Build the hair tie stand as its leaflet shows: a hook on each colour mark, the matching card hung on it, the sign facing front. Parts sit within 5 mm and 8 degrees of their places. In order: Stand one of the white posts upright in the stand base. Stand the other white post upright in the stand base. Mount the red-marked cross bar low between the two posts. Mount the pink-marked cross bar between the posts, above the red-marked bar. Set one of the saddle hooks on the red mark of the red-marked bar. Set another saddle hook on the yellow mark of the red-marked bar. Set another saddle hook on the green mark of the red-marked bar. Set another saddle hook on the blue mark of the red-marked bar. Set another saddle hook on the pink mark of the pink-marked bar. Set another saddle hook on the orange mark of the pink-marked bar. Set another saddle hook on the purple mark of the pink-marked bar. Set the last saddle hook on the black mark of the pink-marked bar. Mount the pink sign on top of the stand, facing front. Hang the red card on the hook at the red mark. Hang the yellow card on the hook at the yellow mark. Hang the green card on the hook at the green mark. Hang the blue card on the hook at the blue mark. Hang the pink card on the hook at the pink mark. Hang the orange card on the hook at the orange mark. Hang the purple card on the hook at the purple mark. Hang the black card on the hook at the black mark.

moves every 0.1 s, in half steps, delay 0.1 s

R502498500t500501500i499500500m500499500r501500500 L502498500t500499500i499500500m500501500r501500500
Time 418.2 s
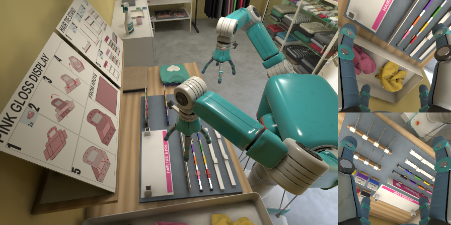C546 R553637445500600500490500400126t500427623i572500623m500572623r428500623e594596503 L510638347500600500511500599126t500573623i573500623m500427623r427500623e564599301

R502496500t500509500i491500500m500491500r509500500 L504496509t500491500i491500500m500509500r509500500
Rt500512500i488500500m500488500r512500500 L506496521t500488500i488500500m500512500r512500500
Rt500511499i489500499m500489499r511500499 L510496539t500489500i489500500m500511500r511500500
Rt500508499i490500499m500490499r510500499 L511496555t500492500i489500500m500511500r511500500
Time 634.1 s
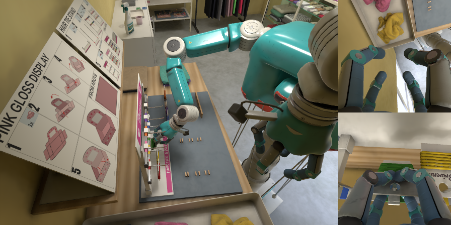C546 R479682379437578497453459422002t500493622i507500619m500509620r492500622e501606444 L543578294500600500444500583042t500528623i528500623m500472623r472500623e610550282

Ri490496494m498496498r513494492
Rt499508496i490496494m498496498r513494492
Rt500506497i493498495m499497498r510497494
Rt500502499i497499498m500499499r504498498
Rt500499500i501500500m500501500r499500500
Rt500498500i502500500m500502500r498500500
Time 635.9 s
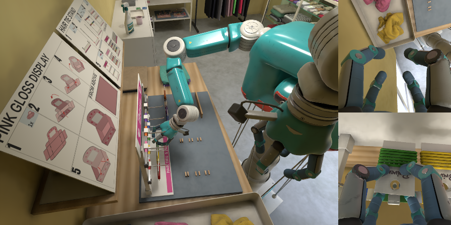C546 R479682379437578497453459422026t500480623i519500623m500519623r481500623e501607444 L543578294500600500444500583042t500528623i528500623m500472623r472500623e610550282

hold
hold
R504484501t500495500i505500500m500505500r495500500
R511470502
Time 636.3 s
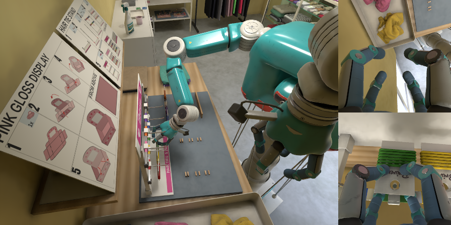C546 R479682379437578497453459422026t500480623i519500623m500519623r481500623e501607444 L543578294500600500444500583042t500528623i528500623m500472623r472500623e610550282

R523458501
R533454510500502498500
R542460534500502490500
R547472560500500482500e499468557
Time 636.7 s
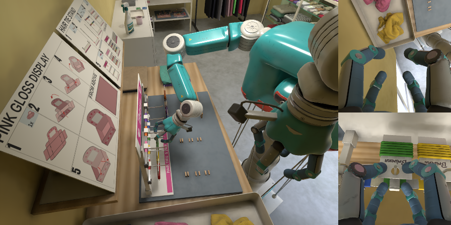C546 R484675380438578497452459422035t500476623i524500623m500524623r476500623e500603446 L543578294500600500444500583042t500528623i528500623m500472623r472500623e610550282

R547486580501500475500r499500500e505466573
R544494587500502471500
R535500591501502467500
R524502595501502467500
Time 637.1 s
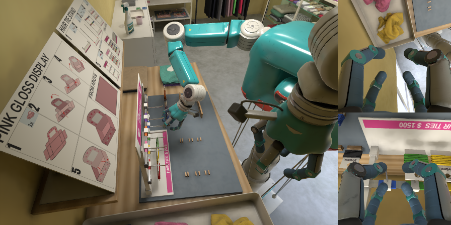C546 R494671396452588497446468422035t500476623i524500623m500524623r475500623e501596461 L543578294500600500444500583042t500528623i528500623m500472623r472500623e610550282

R506502597501500465500
R491504596501500465500
R479506588501502465500
R473510575501502465500
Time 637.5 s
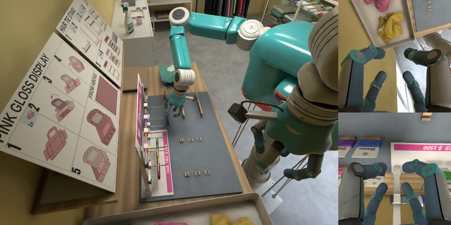C546 R496672416476597498439484422035t500476623i524500623m500524623r475500623e508588481 L543578294500600500444500583042t500528623i528500623m500472623r472500623e610550282

R473522557502502471500
R477536537501500477500
R488542519501500485500
R495536507
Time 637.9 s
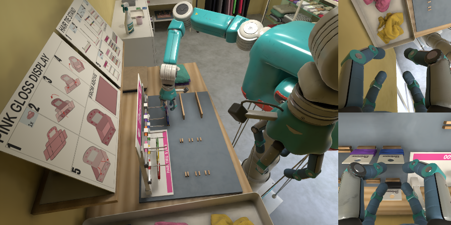C546 R491678429497600500436498423035t500476623i524500623m500524623r475500623e512586487 L543578294500600500444500583042t500528623i528500623m500472623r472500623e610550282

R500520502
hold
hold
hold
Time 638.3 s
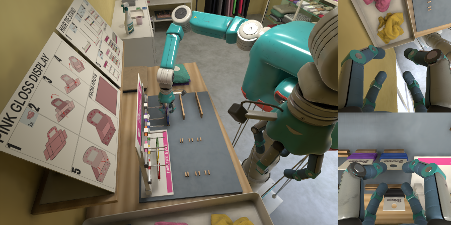C546 R490683429500600500436500423035t500476623i524500623m500524623r475500623e511589486 L543578294500600500444500583042t500528623i528500623m500472623r472500623e610550282

R503512504498500500500t500504500i496500500m500495500r504500500
R505528505e497508495
R505540503t500504500i496500500m500495500r504500500
R502544500t500504500i496500500m500496500r505500500
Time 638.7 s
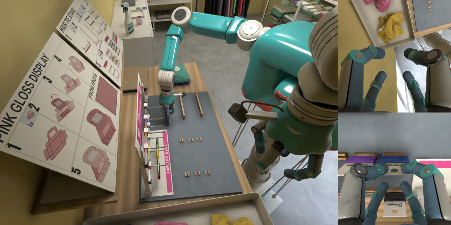C546 R491688430500600499436499423028t500479623i521500623m500521623r478500623e510590486 L543578294500600500444500583042t500528623i528500623m500472623r472500623e610550282

R502540502t500502499i497500499m500496498r503500499
R500530502t500506498i491500497m500491496r509500497
R500514502t500501499i498500499m500498499r502500499
R502502500t500504499i494500498m500494498r506500498
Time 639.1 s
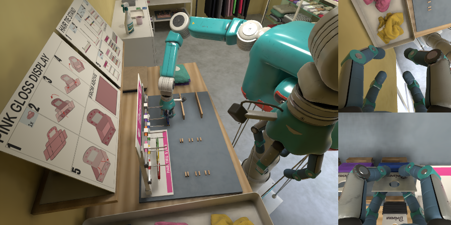C546 R491696430500600499436499423017t500484622i516500621m500514621r484500621e509595483 L543578294500600500444500583042t500528623i528500623m500472623r472500623e610550282

Rt500497501i503500501m500504502r497500501
Rt500501499i497500499m500498499r503500499
Rt500501501i500500502m500501502r500500502
Ri499500502m500499502r501500502
Ri499500502m500499502r501500502
Rt500503501i496500501m500496501r504500501
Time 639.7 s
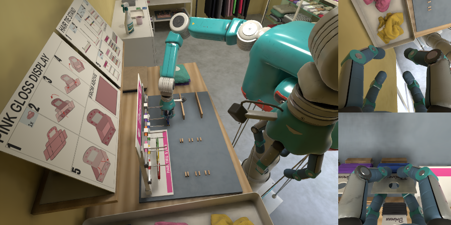C546 R491696430500600499436499423016t500485622i514500623m500514623r485500623e509596483 L543578294500600500444500583042t500528623i528500623m500472623r472500623e610550282

Rt500504501i495500500m500495500r505500500
Ri494500500m500494500r506500500
Rt500505500i494500500m500494500r506500500
Rt500506500m500494500r506500500
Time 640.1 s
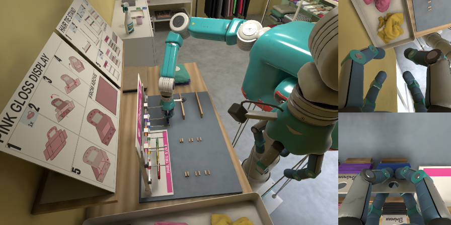C546 R491696430500600499436499423007t500489623i510500624m500509624r490500624e509596483 L543578294500600500444500583042t500528623i528500623m500472623r472500623e610550282

Rt500506500i499500499m500499499r502500499
Rt500504497i491500495m500491495r508500495
Rt500507494i485500491m500485490r514500491
Rt500511492i480500488m500480487r519500488
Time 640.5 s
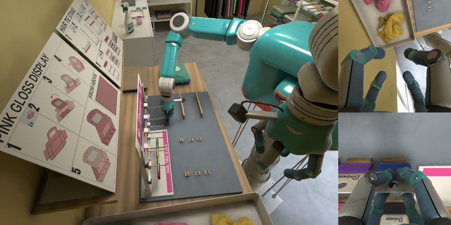C546 R491696430500600499436499423003t500491624i508500624m500508624r492500624e509595483 L543578294500600500444500583042t500528623i528500623m500472623r472500623e610550282

Ri482500489m500481488
Rt500510494m500482489r517500489
hold
hold
R502486502
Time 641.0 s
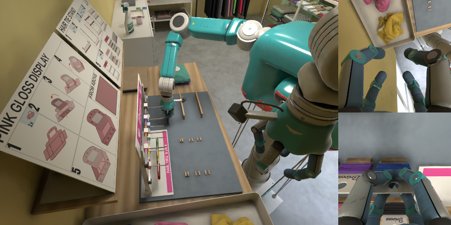C546 R491696430500600499436499423002t500492622i507500623m500507623r493500623e509596483 L543578294500600500444500583042t500528623i528500623m500472623r472500623e610550282

R502474502
R500462502
R500458502
R500464500
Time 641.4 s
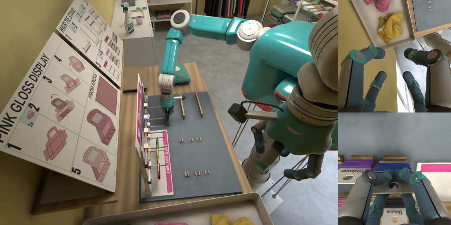C546 R491690430500600499436499423002t500492622i507500623m500507623r493500623e510593484 L543578294500600500444500583042t500528623i528500623m500472623r472500623e610550282

R502474502500500498500
R502484502
hold
hold
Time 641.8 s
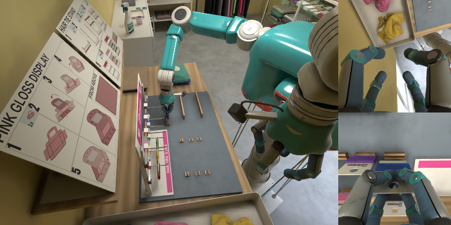C546 R491686430500600499436499423002t500492622i507500623m500507623r493500623e511590486 L543578294500600500444500583042t500528623i528500623m500472623r472500623e610550282

hold
R507494482497498507500
R512490459497498515500
R519484435497498523500
R525480415496496529500
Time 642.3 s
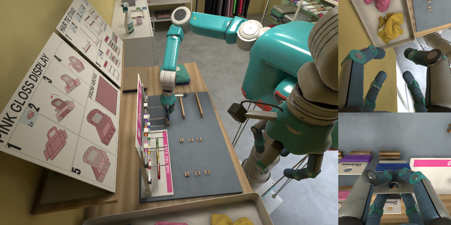C546 R492685426495600497437495423002t500492622i507500623m500507623r493500623e510590485 L543578294500600500444500583042t500528623i528500623m500472623r472500623e610550282

R529476404496496531500i483501489r516501490e471520441
R529476404494496532500
R512482418494498532500
R494492440496498529500
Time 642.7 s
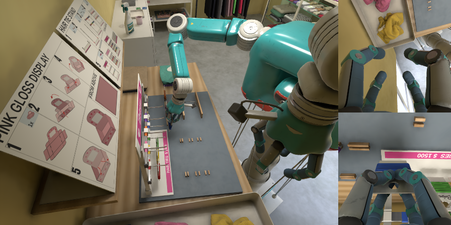C546 R497681406474596494442479421001t500492622i507500623m500507623r493500623e504595473 L543578294500600500444500583042t500528623i528500623m500472623r472500623e610550282

R477500466498498521500
R469504488498500511500
R480502500499500504500
R494500501i483501489r516501490
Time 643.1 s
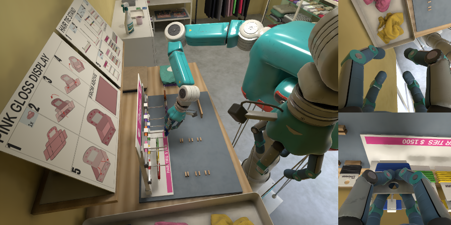C546 R492681397459591492447469421001t500492622i507500623m500507623r493500623e502599465 L543578294500600500444500583042t500528623i528500623m500472623r472500623e610550282

R500498502i483501489r516501490
Ri483501489r516501490
R500498502i483501489r516501490
R488500500500500502500i483501489r516501490
R478502501501500504500i483501489r516501490
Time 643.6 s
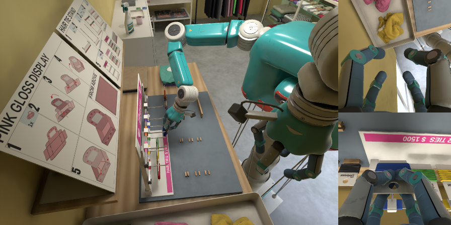C546 R491681397459591491447468421001t500492622i507500623m500507623r493500623e502600466 L543578294500600500444500583042t500528623i528500623m500472623r472500623e610550282

R473500499i483502489r516502490
R475500499499500504500i483502489r516502490
R479500498498500509500i483502489r516502490
R483502497498500511500i483502489r516502490
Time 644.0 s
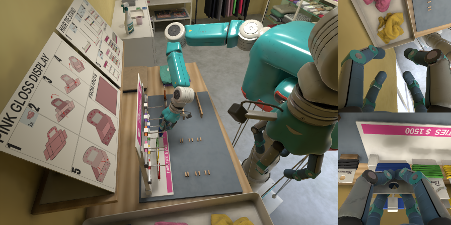C546 R486682397456589491448467421001t500492622i507500623m500507623r493500623e502600465 L543578294500600500444500583042t500528623i528500623m500472623r472500623e610550282

R484500499498500513500i483502489r516502490
R484498501499500515500i483502489r516502490
R486496501499500516500i483502489r516502490
R485496499497500517500i483502489r516502490
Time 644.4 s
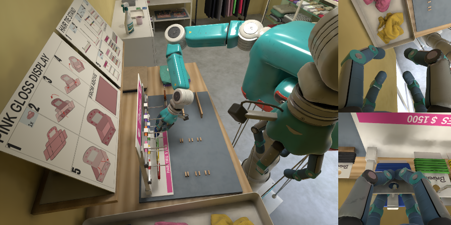C546 R481682397448585490451461422001t500492622i507500623m500507623r493500623e503602465 L543578294500600500444500583042t500528623i528500623m500472623r472500623e610550282

R487496498497500515500i483502489r516502490
R492496500498500513500i483502489r516502490e499504494
R496496499500500508500i483502489r516502490
Ri483502489r516502490
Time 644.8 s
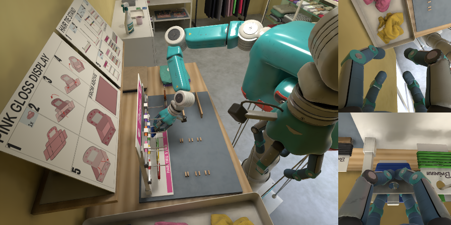C546 R478682396439579489456455422001t500492622i507500623m500507623r493500623e503603464 L543578294500600500444500583042t500528623i528500623m500472623r472500623e610550282

R500498502i483502489r516502490
Ri483502489r516502490
Ri483502489r516502490
Ri483502489r516502490
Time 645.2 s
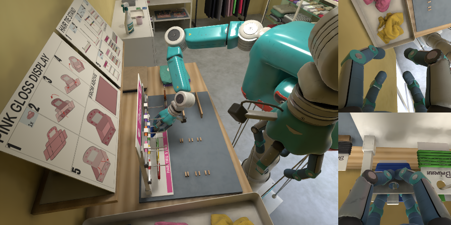C546 R478682396438578489456455422001t500492622i507500623m500507623r493500623e502604464 L543578294500600500444500583042t500528623i528500623m500472623r472500623e610550282

Rt500505497i491501495m500491495r508501495
Rt500499500i499500500m500499500r501500500
Rt500499500i501500500m500501500r499500500
Rt500498500i502500500m500502500r498500500
Rt500497499i503500499m500503499r497500499
Rt500492500i509500499m500509499r491500499
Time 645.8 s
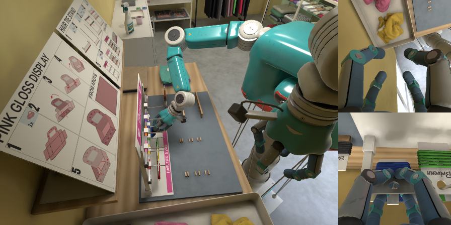C546 R478682396438578489456455422006t500490623i509500624m500509624r491500624e502604464 L543578294500600500444500583042t500528623i528500623m500472623r472500623e610550282

Rt500488500i512500499m500513499r488500499
Rt500493501i509500500m500509500r491500500
Ri505500500m500504500
Ri501500501r499500501
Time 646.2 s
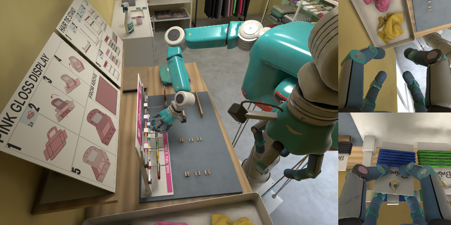C546 R478682396438578489456455422026t500480623i519500623m500519623r481500622e502604464 L543578294500600500444500583042t500528623i528500623m500472623r472500623e610550282

hold
hold
R506484501t500495500i504500500m500505500r495500500
R513468502
